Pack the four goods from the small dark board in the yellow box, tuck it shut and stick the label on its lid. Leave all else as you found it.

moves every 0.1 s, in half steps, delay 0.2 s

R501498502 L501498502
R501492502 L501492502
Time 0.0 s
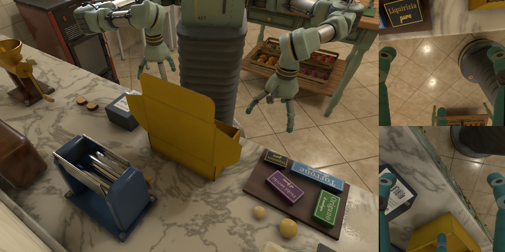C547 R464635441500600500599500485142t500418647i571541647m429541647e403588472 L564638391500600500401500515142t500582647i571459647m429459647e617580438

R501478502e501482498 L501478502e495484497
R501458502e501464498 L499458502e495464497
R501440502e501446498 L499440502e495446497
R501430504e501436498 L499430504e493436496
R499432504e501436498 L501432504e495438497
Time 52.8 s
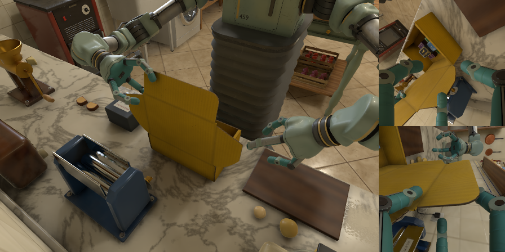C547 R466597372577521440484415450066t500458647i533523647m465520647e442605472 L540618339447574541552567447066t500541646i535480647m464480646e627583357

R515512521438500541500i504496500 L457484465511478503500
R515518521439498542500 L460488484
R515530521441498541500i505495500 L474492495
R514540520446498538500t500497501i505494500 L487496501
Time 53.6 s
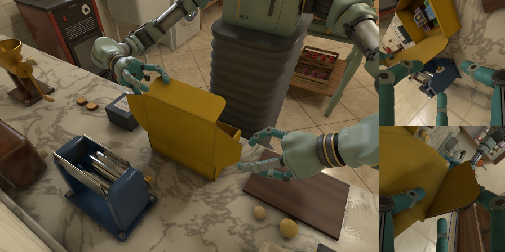C547 R470603379570510430526404512064t500462646i535522647m465520647e447620485 L531613326436567537560574470066t500541646i535480647m464480646e617583356

hold
Rt500494501
Rt500494501i505495500
Rt500494501
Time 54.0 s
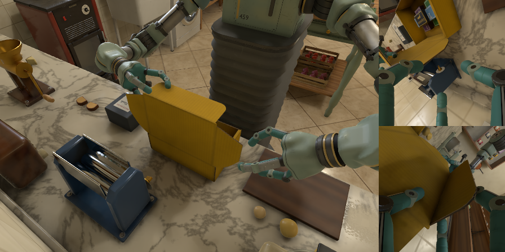C547 R470605379570509429530406517064t500461646i534521646m465520647e447621485 L531613326436567537560574470066t500541646i535480647m464480646e616583356

Rt500494501i506495500
hold
Rt500494501 L496498505
Rt500494501
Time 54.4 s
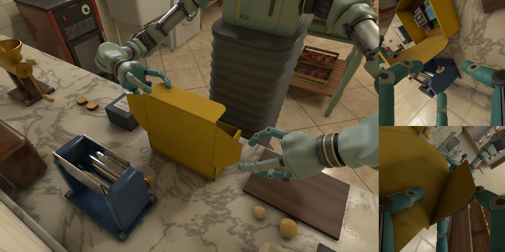C547 R470605379570509429530406517064t500460646i535520646m465520647e447621485 L531613326436567537560574470066t500541646i535480647m464480646e616583356

Rt500494501i506496501
hold
R498504501
Rt500494500
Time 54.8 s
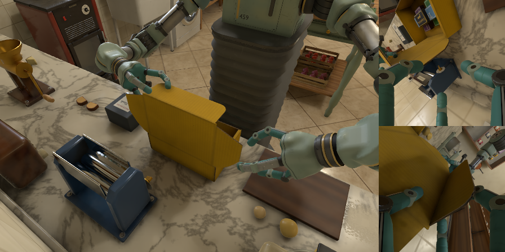C547 R470605379570509429530406517065t500459647i535520646m465520647e447621485 L530613326436567537560574470066t500541646i535480647m464480646e616583356

hold
R497498499503500498500i505497500
R495490499510500494500
R490480494524502486500t500496501
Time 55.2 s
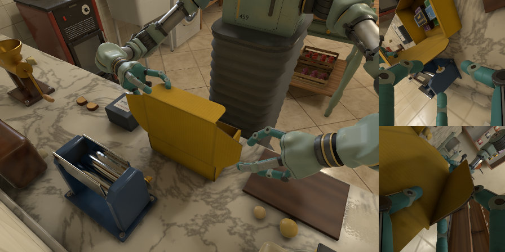C547 R470605379570509429529406517066t500458647i536519647m465520647e447621485 L530614326436567537560574470066t500541646i535480647m464480646e616583356

R485468490539502475500
R481464491550504466500t500503499i496498499m503498499e481456467
R475466494555504463500t500509498i488496498m508495498
R461476509550504466500t500514497i482492496m514492496
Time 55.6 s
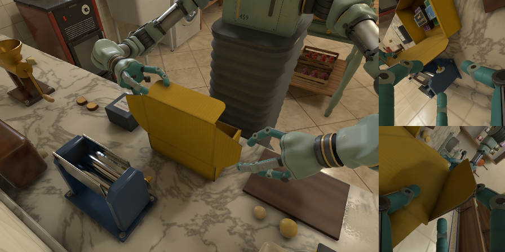C547 R468602377571513431518402499070t500455647i539519647m465520647e445616483 L530614326436567537560574470066t500541646i535480647m464480646e616583356

R442482527536502474500t500513498i485492496m513493496
R422490548523502484500t500496501i507504501m492504501
R405494563511500491500t500492502m488507503
R399498568506500499500
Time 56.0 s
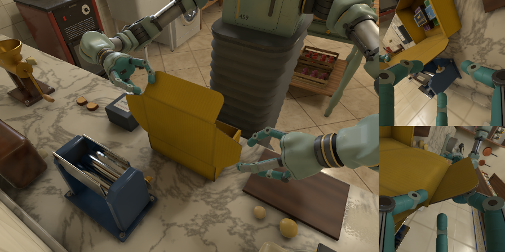C547 R462599379572518433503403477039t500468645i522512643m478513643e442611482 L530614326436567537560574470066t500541646i535480647m464480646e616583356

R399502566505498504500i505503501m495503501
R412514551510494517500
R429528532517488534500
R445542516524484549500
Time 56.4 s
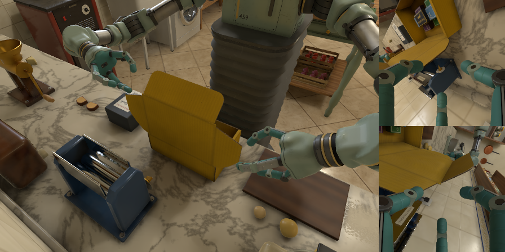C547 R445600389572520434502404473064t500460647i535520646m465520646e437605488 L530613326436567537560574470066t500541646i535480647m464480646e616583356

R454552504528480560500
R467552496526482561500 L502498503
R484546488525482555500 L499496505
R506534483520488542500 L491496512
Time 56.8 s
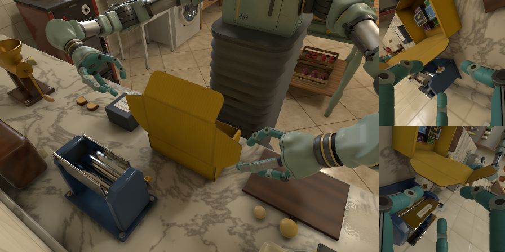C547 R436608392569546445529412463065t500459647i535520647m465520646e434593484 L530614326436567537560574470066t500541646i535480647m464480646e616583356

R527520475513492527500 L477496520
R545508469 L464498530
R556502465 L452498537
R559498463 L447498540
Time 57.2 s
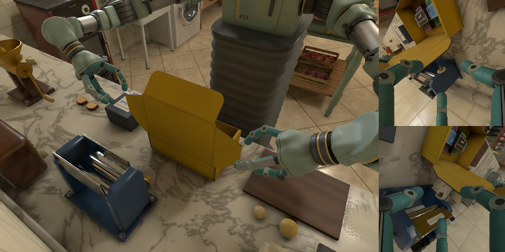C547 R437614388560567455551425457065t500459647i535520647m465520646e434586477 L527613328436567537560574470066t500541646i535480647m464480646e615583356

R560498465 L445496541502498499500
R555500470504506495500 L451498540506494499500
R545502478510514489500 L464502533513486495500
R532506491518524483500e512526488 L480506525522476490500
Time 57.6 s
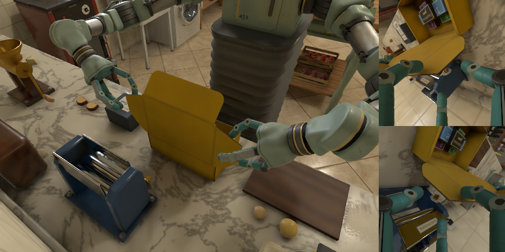C547 R446614382559567456551426456065t500459647i535520647m465520646e436588473 L518614334436567537561574471066t500541646i535480647m464480646e611585356

R521510504526534478500 L496510521530466485500
R515516514532542475500 L508514521536458479500
R517516520536546474500 L513518522538454478500
R520518523536546474500 L513518527540454477500
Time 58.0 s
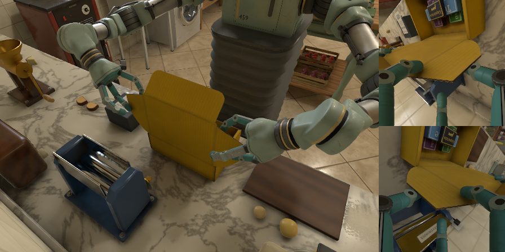C547 R450616381559566454534428439065t500460647i536520647m465520646e437592474 L516615338435567536569572493066t500541646i535480647m464480646e612588356

R522518522535546473500t500499500i498501500 L512520528539456480500t500500501
R520518518530540476500 L509516527536462482500
R517514513523530480500i496501500 L506514522527470487500t500502501i497500500e507524508
R512510509514520485500t500497501i495501500 L503508517518480492500t500503501
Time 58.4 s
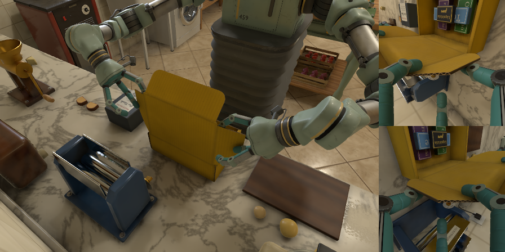C547 R452619384557567453510437423066t500461646i538520647m465520646e436595477 L518618341434567534575563521066t500539646i537479647m464480646e615590357

R507506505t500496501i494501500 L502504511511488496500t500504501
R505504504504506495500t500495501 Lt500505501
Ri493500499 L502500503i497501499
Rt500494501i492500499 Lt500505500
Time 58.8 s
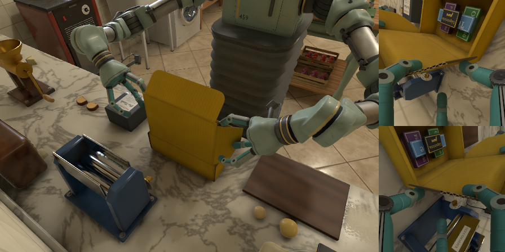C547 R454620385557566452497443418066t500462646i539521647m465520646e437598480 L518619343434567534575556536065t500538647i537479647m464480646e617593358

Rt500494501 Lt500505500
Rt500494501i492500499 Li497502500
R501502502t500494501
Rt500494501i491499500 L501498502498500501500
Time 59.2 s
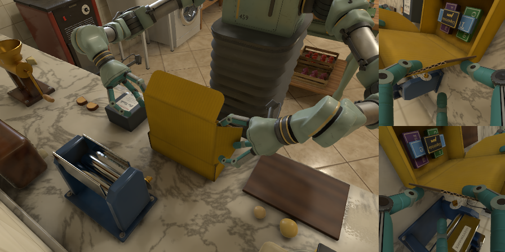C547 R454620385557566452496443418066t500461646i538521646m465520646e437598480 L518620343434567534575556536067t500541646i536479646m464480646e617593358

R500500500499494505500t500494501 L500496500494506501500
R496496498494486510500t500494501 L498492497486514504500i497502500
R493490495485474522500i491498499 L497486490474528506500t500503501
R487484494480462533500i492497499 L498482485461538509500
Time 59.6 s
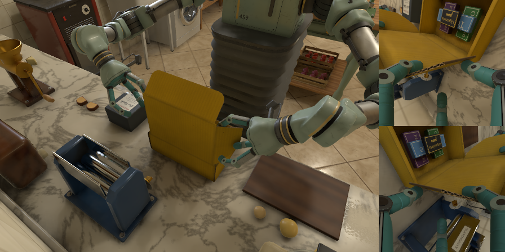C547 R454620385557567452500442418067t500458647i536522647m465520646e436598479 L518620343434567534575557533066t500542646i535480646m464480646e617593358

R480480505478460534500 L512480481459540510500i500500501
R469480523480466530500t500499500i495497499 L531482482464534510500t500500501i501499500
R459484549486478520500t500501500 L560486484476522507500t500499500i502499500
R451490568491488512500i498498499 L579490484486512504500t500497499
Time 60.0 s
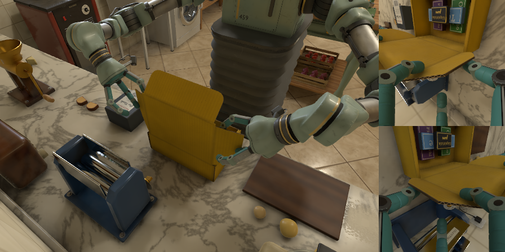C547 R451618384554572456526436428066t500455647i531520646m465520646e435592478 L519618339438571533576565505067t500544648i534480647m464480646e616588357

R451494570492492510500t500503499i501499500 L582494482488508503500
R453500558487490514500t500503499i505501500 L570500478482510506500
R460506526476482526500i506502501 L541506471466518513500
R464510498465476539500 L513510467450524518500
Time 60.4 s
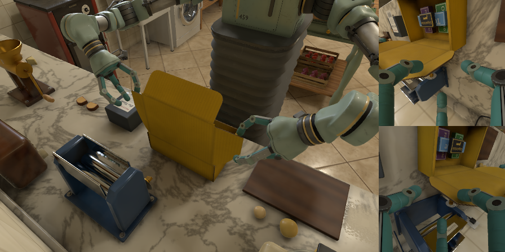C547 R444617394552573456534434433063t500457647i530519646m465520646e433591485 L530617337438572531575566495066t500541647i535480647m464480646e623587357

R471514475457470549500t500501500 L489514462439530522500
R475514466453468551500 L477514465434532522500
R490512464457472546500 L471512475442528520500
R505508469467478535500 L468508493454522516500
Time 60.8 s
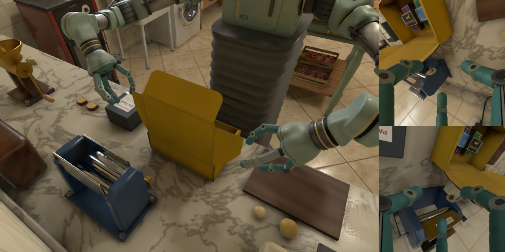C547 R437619392542573447560433455065t500459646i535520647m465520646e432592490 L532619330434573518564567463066t500541647i535480647m464480646e628588359

R522504482479486524500 L476504514471512510500
R538502498 L483502535485506506500
R549502513 L493500551
R557500518498498501500 L497502558498504501500
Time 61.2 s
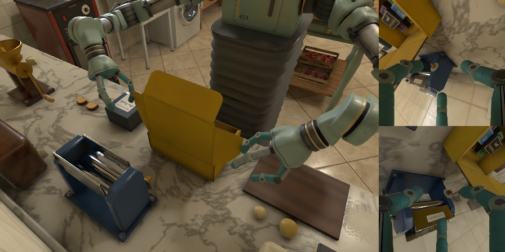C547 R439621388536572440574439471065t500459646i535519647m465520646e433595491 L527620330430571510555562443066t500541647i535480647m464480646e629591359

R560502516500492500500i500502500 L491502561498508501500
R560502507500486500500 L485502557500514500500i500498500
R558502496500476500500i500503500 L475502552500524500500i500497500
R557502487499468498500 L464502546500534500500
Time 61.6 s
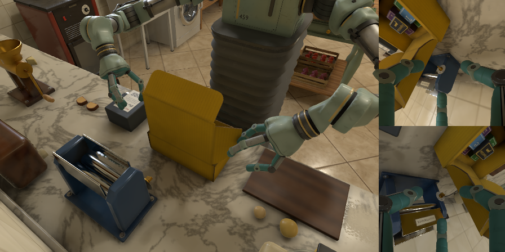C547 R446621390537571440575439474065t500459646i535518646m465520646e433596493 L526621338430571511553561441065t500541647i535481646m464480646e631592360

R554502478499460498500i501504500 L457502541500542500500
R549502474498454501500 L456502535498546501500i501496501
R547500473496454505500 L456500532495544503500
R543500475494460506500 L460500530491540505500
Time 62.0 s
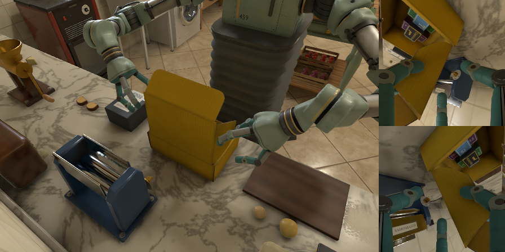C547 R456622388549571450579439491065t500459646i535520646m465520646e434596486 L520622346434571526538561431066t500541647i535481646m464480646e622592359

R536500482492470507500 L468500525491530505500i501497500
R528500488493482504500 L478500522493518504500
R518498494495490503500 L489498513495508503500i500498500m501499500
hold
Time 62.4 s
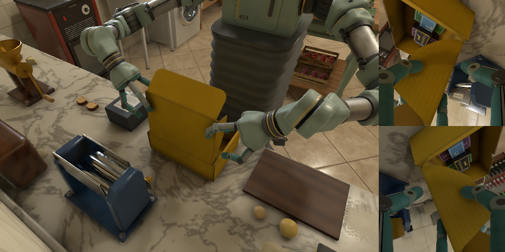C547 R462623384556571458581441509066t500459646i536521646m465520646e436595478 L514622350439570536523559423067t500541647i536479647m464480646e615591357

R505498501i500503501 L499498505
L500498504500500500500
Ri499502501
hold
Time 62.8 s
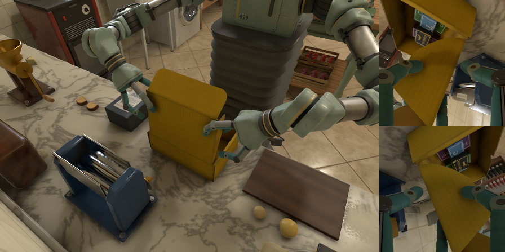C547 R463623384556571458581442511066t500459646i536521646m465520646e436595478 L513622350439570535521558421067t500541647i536479646m464480646e614591357

Li499499501m501500501
R502498503498502501500 L503498505498500501500
R505500509495502503500 L505500509495500503500
R511504515490502506500i499501500 L509506516490500506500m501499500
R516510523483502510500 L514512524485500511500i499499500
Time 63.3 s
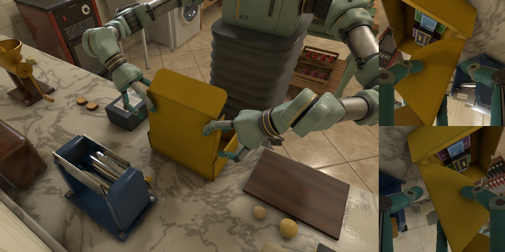C547 R463623384556571457581442511066t500459646i536521647m465520646e436595478 L514622351439570536521558421066t500541647i536479647m464480647e614591357

R520516530478500513500 L518518531479500515500
R522522534474500515500 L520526535475500517500
R522526534473500518500i499500500e505546557 L520528535473500518500m503500499
R521530532473500518500 L519532533473500518500
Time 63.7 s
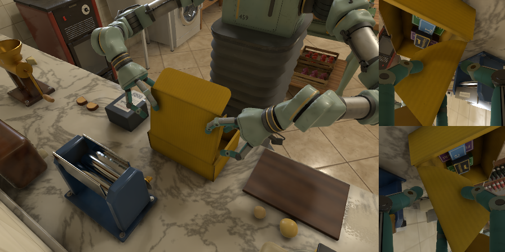C547 R466625388551570449585450517066t500459646i535521647m464521646e435600486 L516625354434569528517551415067t500541647i535479647m463479647e622595359

R517534529473502518500 L522534529473498518500i500499499
R513536530474504515500 L523536524475496517500
R505534529473506513500m501500500 L526536517478494518500m504501500
R499532531476510510500 L528534509481490518500
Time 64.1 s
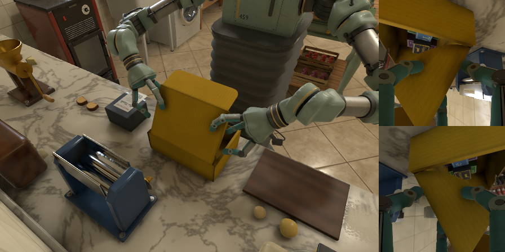C547 R468631392544566439589461522066t500459646i535521647m464521646e436607497 L519630359427566518513539409067t500541647i535479646m463479646e631600363

R496526528478512506500 L532526500485488518500
R494518525483514503500m502499500 L533512490490486515500i501499501
R496510516487510501500i500500499 L532498475m505502499
L531486461501492506500
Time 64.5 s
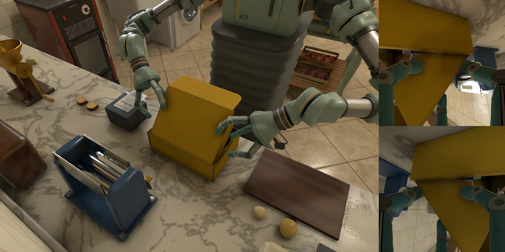C547 R468635396538560430592468522066t500459646i535520647m464521647e438611505 L523635359421560508515532407067t500541647i535479646m464479647e638604367

Ri501501500m504499500 L520480451513492502500t500509500i507496500m495496500
Ri502501500 L505482446529490497500t500517500i514492500m484491501
Rm505499499 L488490447545486494500t500520500i517491500m479489500
Ri502501501m506499499 L470496448562482491500
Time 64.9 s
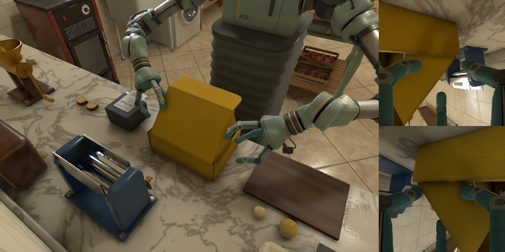C547 R467636397535557426593469520067t500459646i534520646m462521647e439613510 L527633353419558506519535408074t500546647i539477647m464478647e643604369

L458504453571478491500
Ri501502501m507498499 L454506453577476490500
L453508456578476491500
Rm508498499 L453508456580476490500
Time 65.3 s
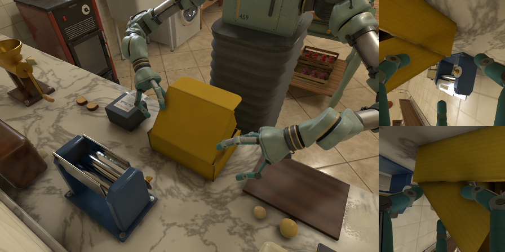C547 R467636397535557426593469520067t500459646i536520646m462521647e439613510 L522634344420558517529562427109t500563647i553469647m446469646e634604366

L450508462574480492500
Rm508497498 L447504473565486492500
Rm508497498 L442498497545496494500
Rm509497498 L434490522525510499500
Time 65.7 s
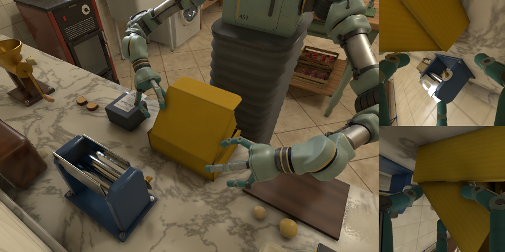C547 R467636397535557426593469520067t500459646i536520647m463521647e439613510 L513635337420550533541586469109t500563647i554469647m446469646e615605363

L429484546508520502500
L424482560496528505500
L427480566490530506500
L435486568489528504500
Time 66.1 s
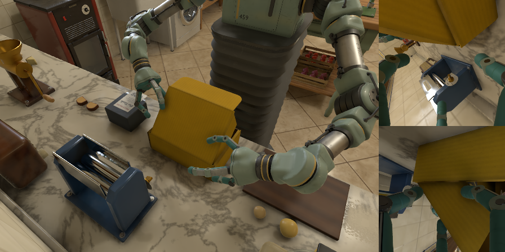C547 R467636397535557426593469520067t500459646i536520647m464521647e439613510 L502634342423546544538589475110t500563647i554469647m446469646e602604362

Ri499502500 L453494562491522505500
Rm509497498 L475504556495514503500
L492512546
Rm509496499 L503518533
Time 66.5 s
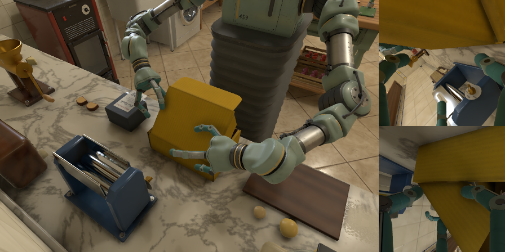C547 R467636397535557426593469520067t500459646i536521647m464521647e439613510 L494633351428547552533588466110t500563647i554469647m446469646e594603362

L505520520
L504516511
R502500503i498501500
Li501501500
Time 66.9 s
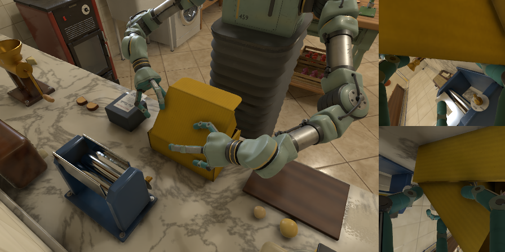C547 R467636397535557426593469520066t500459646i536521647m466520647e439613510 L493636356429547553531588465110t500563647i554468647m446469646e595606363

L502502503i502501500
Rm505498499 Li502502500
hold
Rm504499499
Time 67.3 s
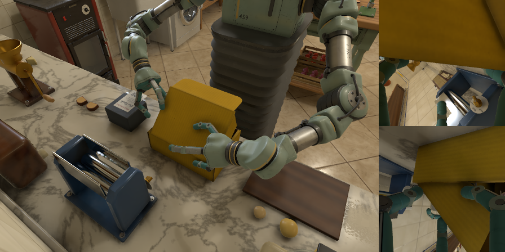C547 R467636397536557426593469520064t500459646i536521647m467519647e439613510 L493637356429546553531588465110t500563647i554467647m446469646e595606364

Rm503499499
Rm502499499 Li502503499
hold
R500498500m501499499 L502498503i503504500
hold
Ri499500499m501500500
Rm499500500
Li503504500
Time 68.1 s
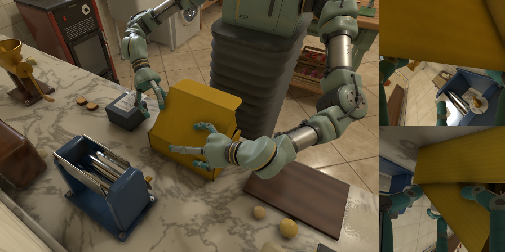C547 R467637397536557426593469520064t500459646i535521647m467519646e439613510 L493637356429546553532588465110t500563647i554468646m446469646e595606364

Ri499500500m498501500
hold
R498496501m498501501 Li503504500
R492492502
R479486503 Li503505500
R467478507i501500500
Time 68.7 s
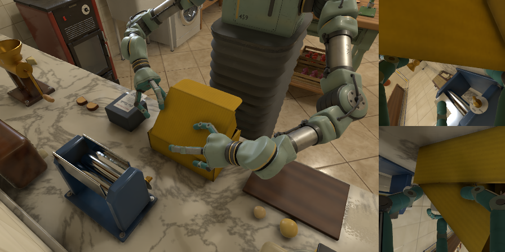C547 R466636397536557426593469520065t500459646i535520646m465520646e439613510 L493637356429546553532588465110t500563647i554468646m446469646e595606364

R463466519502494503500
R466454534503488505500
R487438556505474509500
R510424577507464512500
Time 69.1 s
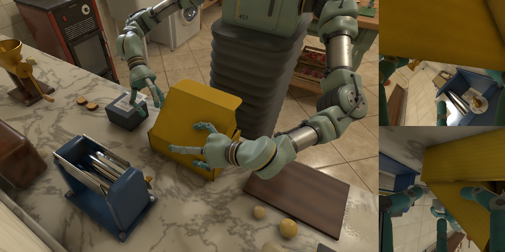C547 R462634398536557426593469521066t500459646i535520646m464521647e438611511 L493637356429546553532588465110t500563647i554468646m446469646e595606364

R529414594509454516500
R542412600510448517500
R557420594510446517500
R574432579510446517500 Li503505500
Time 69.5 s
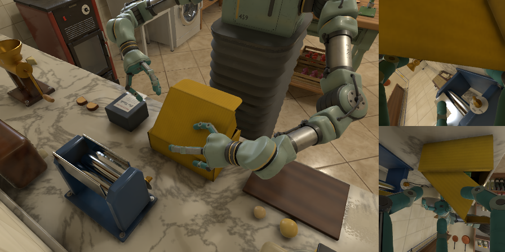C547 R461623409544562435590473535066t500459646i535520646m464521647e434601516 L493637356429546553532588465110t500563647i554468646m446469646e595606364

R602454556510448517500
R625474536510450517500
R645490518509450516500
R655498507509450516500
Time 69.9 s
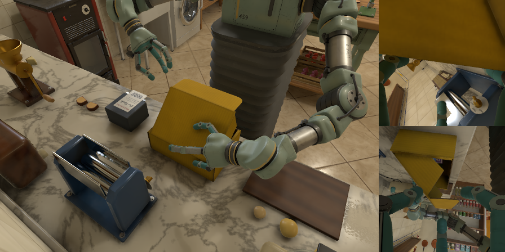C547 R475612423554571456576480561066t500459646i535521646m464521647e430591514 L493637356429546553532588465110t500563647i554468646m446469646e594606364

R660502504509452516500
R658504501509454516500
R648506492508460514500 Lt500499500
R636510479504468511500
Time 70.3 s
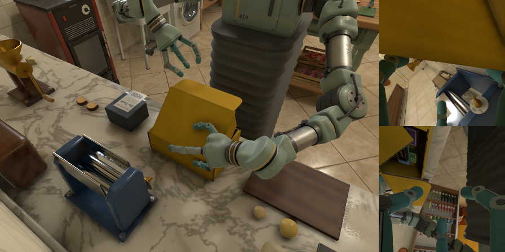C547 R499612425557578475559482579066t500459646i535521646m464521647e432592492 L493637356429546553532588465110t500563647i555468646m446469646e594606364

R619514463502480508500
R606520447
R590524443501496502500
R574528445
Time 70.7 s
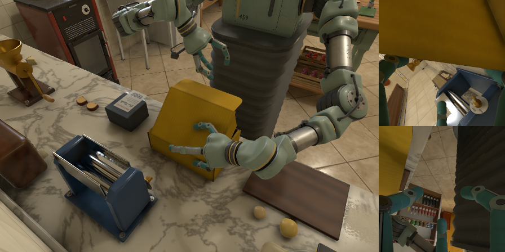C547 R520614421556582487546483587066t500459646i535521646m464521647e440594468 L493637356429546553532588465110t500563647i555468647m446469646e595606364

R550532455 L504500502497502499500
R526536466
R507540477 Li503506500
R498544485
